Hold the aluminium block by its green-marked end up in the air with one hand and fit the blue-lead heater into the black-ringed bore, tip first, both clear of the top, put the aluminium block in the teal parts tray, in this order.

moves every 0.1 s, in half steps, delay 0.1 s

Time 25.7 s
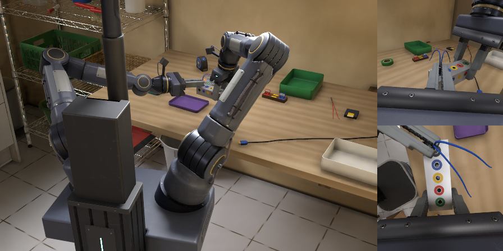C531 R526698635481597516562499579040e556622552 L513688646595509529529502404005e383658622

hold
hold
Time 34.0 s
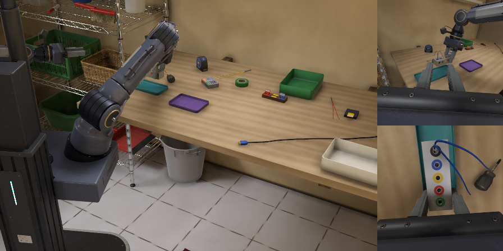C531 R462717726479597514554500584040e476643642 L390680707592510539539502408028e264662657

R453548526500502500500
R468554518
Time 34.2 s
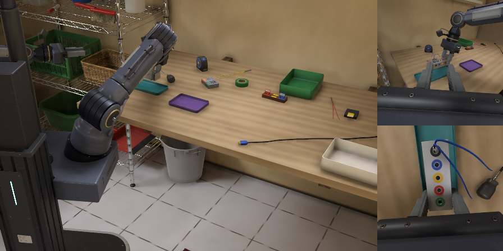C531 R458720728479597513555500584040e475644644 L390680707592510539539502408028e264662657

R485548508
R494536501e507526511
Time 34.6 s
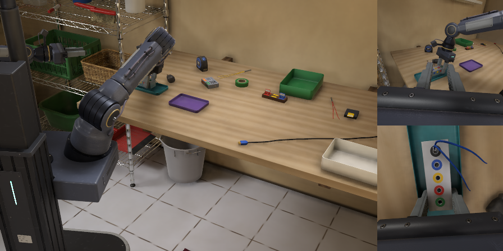C531 R453731731480597513555500583040e474650649 L390680707592510539539502408028e264662657

R500500498
R500500498
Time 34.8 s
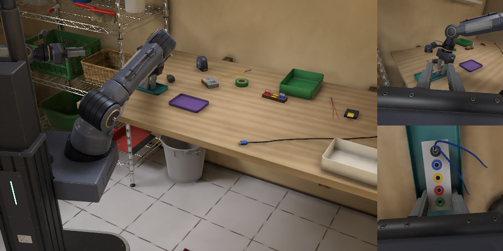C531 R453732731479597514555500583040e474651649 L390680707592510539539502408028e264662657

hold
hold
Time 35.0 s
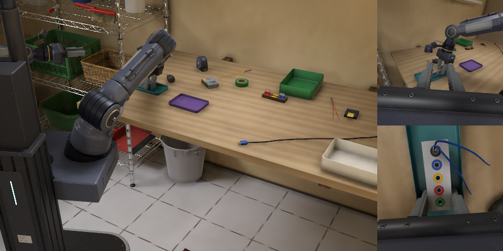C531 R453732731479597514555500583040e474651649 L390680707592510539539502408028e264662657

hold
hold
R500496498500500500500
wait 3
R500498498500500500512
hold
hold
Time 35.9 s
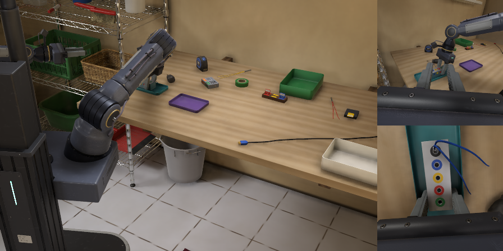C531 R453732731479597514555500583040e474651649 L390680707592510539539502408028e264662657

hold
hold
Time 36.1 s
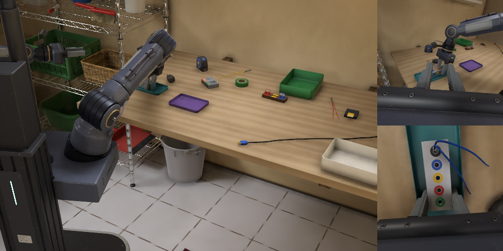C531 R453732731479597514555500583044e474651649 L390680707592510539539502408028e264662657

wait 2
R500496498
R503484496500500498500
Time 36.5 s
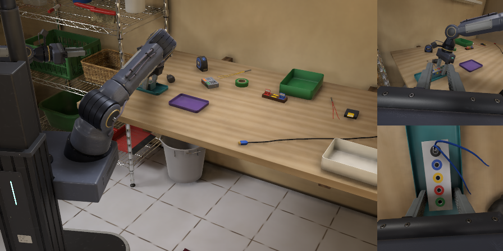C531 R453732731479597514555500583052e474651649 L390680707592510539539502408028e264662657

R511458491
R522432483
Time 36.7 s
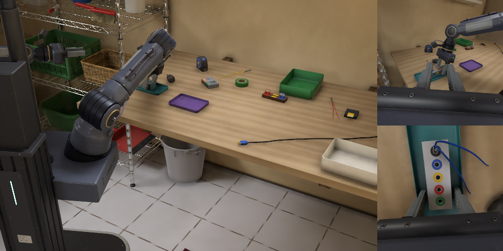C531 R454730731480597513555500583052e474649648 L390680707592510539539502408028e264663657

R543408469
R561400458
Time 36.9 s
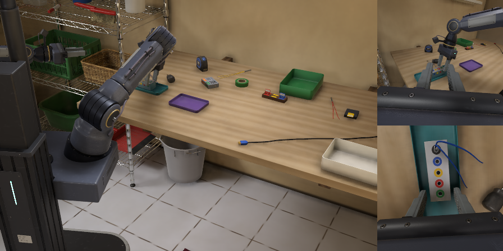C531 R457721729480597514555500583052e475644643 L390680707592509539539502408028e264663657

R572406449
R569422451
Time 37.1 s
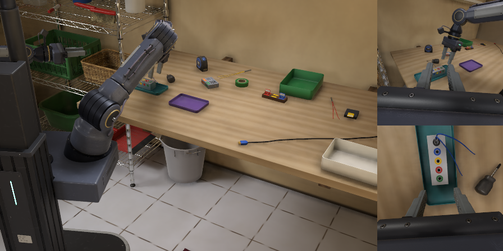C531 R465710724480597514556500583052e477639636 L390680707592509539539502408028e264663657

R546452468
R524476483
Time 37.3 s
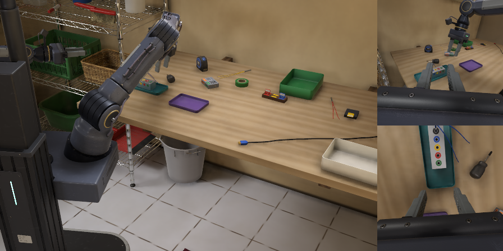C531 R472703719480597514556500583052e478636633 L390680707592509539539502408028e264663657

hold
hold
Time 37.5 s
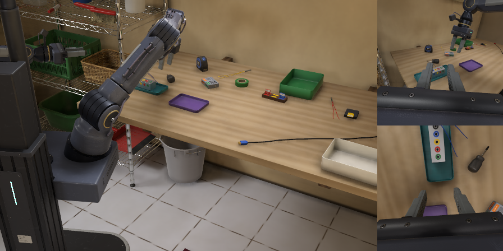C531 R473701718480597514555500583052e478636632 L390680707592510539539502408028e264663657

R500498498
R500498498
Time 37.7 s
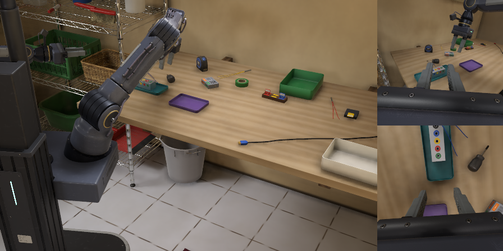C531 R473701718480597514555500583052e478636632 L390680707592510539539502408028e264663657

hold
hold
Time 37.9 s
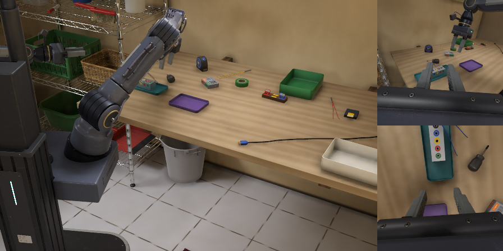C531 R473701718480597514555500583052e478636632 L390680707592510539539502408028e264663657

R500500498
hold
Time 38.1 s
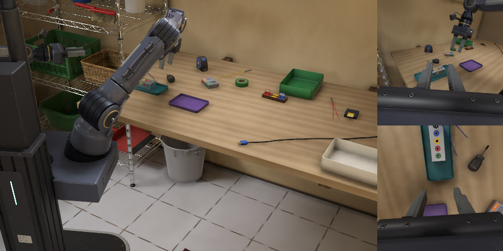C531 R473701718480597514555500583052e478636632 L390680707592510539539502408028e264663657

hold
R500500498
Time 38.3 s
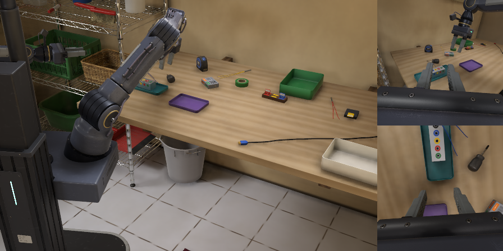C531 R474701718480597514555500583052e478636632 L390680707592510539539502408028e264663657

hold
hold
hold
hold
hold
hold
hold
hold
hold
hold
hold
hold
R500498498
done
